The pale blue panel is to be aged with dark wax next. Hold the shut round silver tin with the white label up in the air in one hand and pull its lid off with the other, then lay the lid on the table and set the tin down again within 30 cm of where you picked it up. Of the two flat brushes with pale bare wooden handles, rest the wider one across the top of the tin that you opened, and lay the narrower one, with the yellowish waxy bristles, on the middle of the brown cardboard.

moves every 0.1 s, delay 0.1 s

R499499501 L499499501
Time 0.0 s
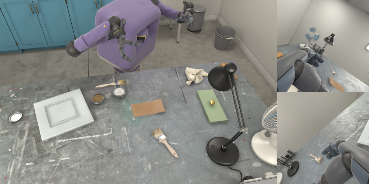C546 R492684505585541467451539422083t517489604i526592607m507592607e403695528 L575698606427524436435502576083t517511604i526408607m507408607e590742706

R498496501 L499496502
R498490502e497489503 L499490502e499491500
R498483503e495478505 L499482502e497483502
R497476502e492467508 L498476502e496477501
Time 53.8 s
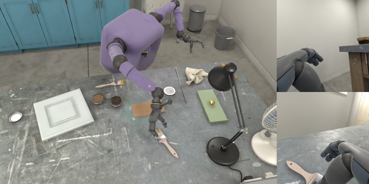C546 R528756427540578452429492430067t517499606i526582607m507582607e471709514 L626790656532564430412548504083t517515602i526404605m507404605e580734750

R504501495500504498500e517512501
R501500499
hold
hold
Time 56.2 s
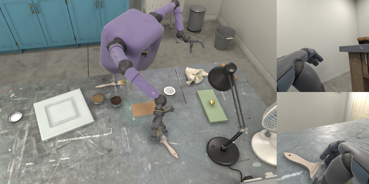C546 R530769424538576448424494435047t518510606i526573606m507573606e479718513 L626790656532564430412548504083t517515602i526404605m507404605e580734750

Rt499511499
R496499503m500494499
R489498507t498511498i500490498m500494499
R479496511
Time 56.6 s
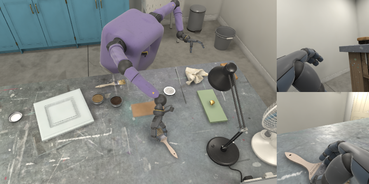C546 R530769425539576448424494435039t520514606i526569607m507569607e478717513 L626790656532564430412548504083t517515602i526404605m507404605e580734750

R470496515t497509499i500492499m500496500
R466497518t498506499i500495499m500498500
R465498520t499503500i500497500m500499500
R467498520
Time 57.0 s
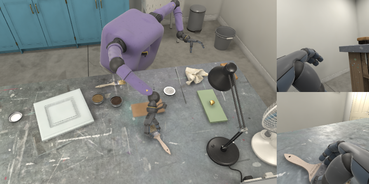C546 R519768431538576448424494435039t518513606i526568606m507568606e464711512 L625790656532564430412548504083t517515602i526404605m507404605e580734750

R470498518i500498500
R475499515t500503500
R479499512
R486498508t500502500i500499500
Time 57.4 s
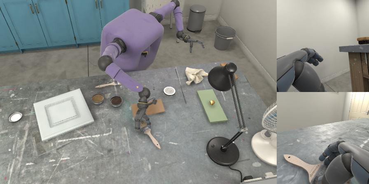C546 R507768438539576448424494435040t518512606i526568607m507568607e448709512 L625790656532564430412548504083t517515602i526404605m507404605e580734750

hold
R498499501
Rm499500500
Rt500502500
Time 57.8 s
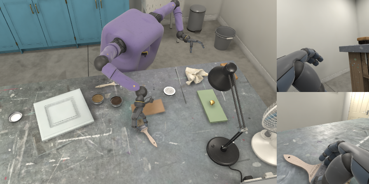C546 R503768440538576448424494435040t518512606i526568607m507568607e444710513 L625790656532564430412548504083t517515602i526404605m507404605e580734750

hold
Rt500501500
Ri500499500
Rt500499500i500501500m500501500
R499498501t500497500i500504500m500504500
Rt500494500i500506500m500506500
Rt499486500i500513500m500513500
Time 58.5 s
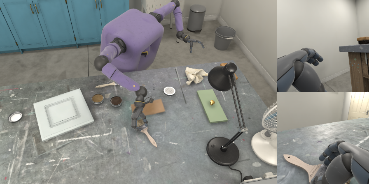C546 R503769440538576448424494435041t518512606i526568607m507568607e444710513 L625790656532564430412548504083t517515602i526404605m507404605e580734750

Rt499489500
hold
hold
hold
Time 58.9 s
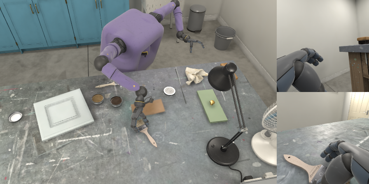C546 R503768440538576448424494435066t517499606i526581607m507581607e444710513 L625790656532564430412548504083t517515602i526404605m507404605e580734750

R499497500
R499491501501500501500
R499486501504500502500
R499487500508502505500
R499492499511503508500
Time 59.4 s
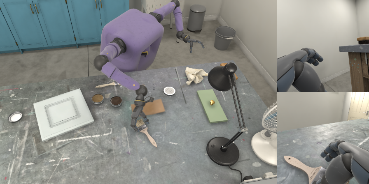C546 R503766440537578450424495435068t517499606i526582607m507582607e443708513 L625790656532564430412548504083t517515602i526404605m507404605e580734750

R501495500514503509500
R500495500515504509500
R500495499515504510500
R500496499515504510500
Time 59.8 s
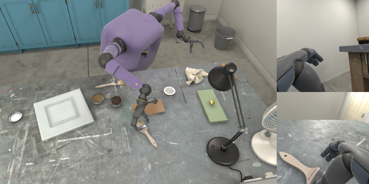C546 R503764440524591465421498438068t517499606i526582607m507582607e452705514 L626790656532564430412548504083t517515602i526404605m507404605e580734750

R500496500514504509500
R500496500514503509500
R499497500512503508500
R500498500510503507500
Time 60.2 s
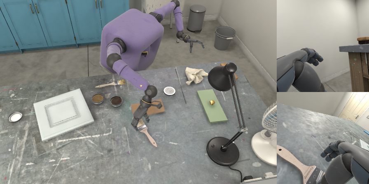C546 R503763440509599486418500443068t517499606i526582607m507582607e464706514 L625790656532564430412548504083t517515602i526404605m507404605e580734750

R499498500509502506500
R499498500507501504500
R499498501503501502500
hold
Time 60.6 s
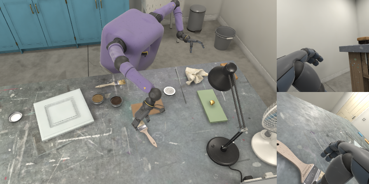C546 R503762440501600498416500445068t517499606i526582607m507582607e474711514 L626790656532564430412548504083t517515602i526404605m507404605e580734750

R499498501500500500500
hold
hold
R501506504499502500500
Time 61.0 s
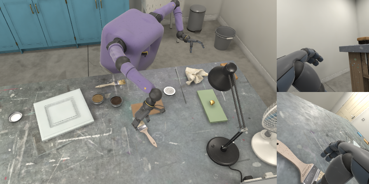C546 R503762440500600500416500446068t517499606i526582607m507582607e475712514 L625790656532564430412548504083t517515602i526404605m507404605e580734750

R503513507499503500500
R502515506
R500514503
R499511501
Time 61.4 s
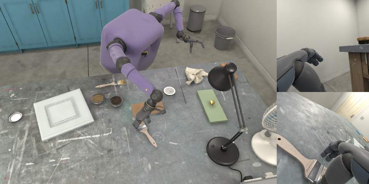C546 R504767442500600500415500448068t517499606i526582607m507582607e475713513 L626790656532564430412548504083t517515602i526404605m507404605e580734750

R499507501
R499503501
hold
hold
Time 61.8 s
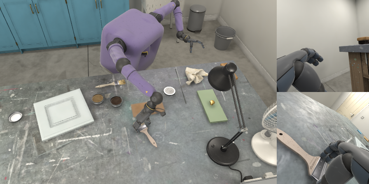C546 R504771442500600499415500448068t517499606i526582607m507582607e475714513 L625790656532564430412548504083t517515602i526404605m507404605e580734750

Rt500504500i500494500m500494500
Rt500510500i500488500m500488500
Ri500488500m500488500
Rt500510500i500489500m500489500
Rt500510500i500495500m500495500
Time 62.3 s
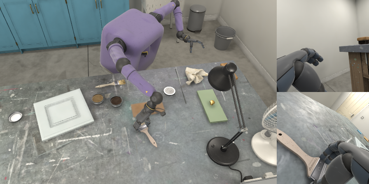C546 R504770442500600499415500448053t517504606i526573607m507573607e475714513 L625790656532564430412548504083t517515602i526404605m507404605e580734750

Rt500499500i500499500m500499500
Rt500508500i500494499m500497500
Rt501518499i500487498m500493499
Rt502526497i500482496m500491499
hold
R499499501t502526496i500482495m500490498
R499489501
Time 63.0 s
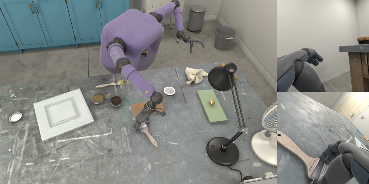C546 R504770442500600499415500448047t517507606i526570607m507570607e475714513 L626790656532564430412548504083t517515602i526404605m507404605e580734750

R499476501
R496462503
R494456506499499500500
R491466508497493502500
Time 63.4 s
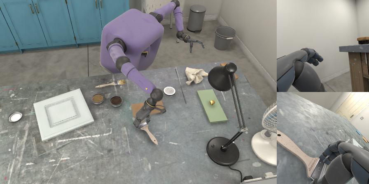C546 R504762442500600500415500448047t517507606i526570607m507570607e475710514 L626790656532564430412548504083t517515602i526404605m507404605e580734750

R489481510496487503500
R486491512495484504500
R485493514494483504500
R484494515494483504500e462487507
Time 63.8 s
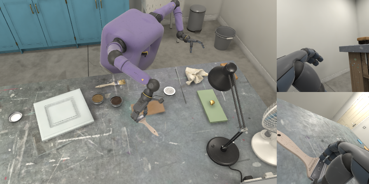C546 R499752446496600494425493435047t517507606i526570607m507570607e462701516 L625790656532564430412548504083t517515602i526404605m507404605e580734750

R483494515494483503500e463490507
R483494515494483504500e463495507
R484494515494483504500
R484496515494483504500
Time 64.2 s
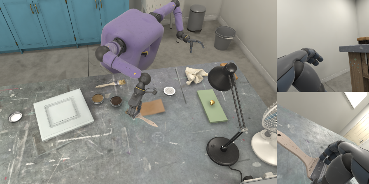C546 R493750451494598483444482419047t517507606i526570606m507570607e444696519 L625790656532564430412548504083t517515602i526404605m507404605e580734750

R483496515494483504500
R483496515495484504500
R483497515495484503500
R484498515494483503500e464512513
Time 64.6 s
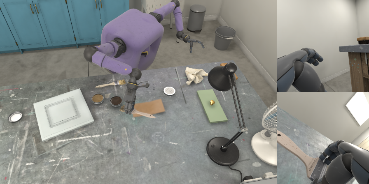C546 R486748457493596472468472410047t517507606i526570606m507570606e427700522 L625790656532564430412548504083t517515602i526404605m507404605e580734750

R484498515495483503500e470500519
R483498515499483503500e473494523
R482499514503484503500
R482500513506484503500
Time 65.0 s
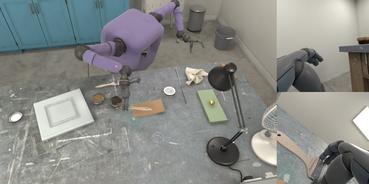C546 R480748463497594465490465407047t517507606i526570606m507570606e412702531 L625790656532564430412548504083t517515602i526404605m507404605e580734750

R482500513507483502500
R483501513507483502500
R483501513507484502500
R483502513507483503500
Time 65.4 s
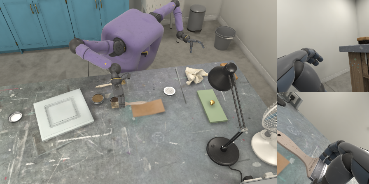C546 R473749468501596473516473405047t517507606i526570606m507570606e403698542 L625790656532564430412548504083t517515602i526404605m507404605e580734750

R483502513507483503500
R483501513507483502500
R484502512507483502500
R484503512507484503500
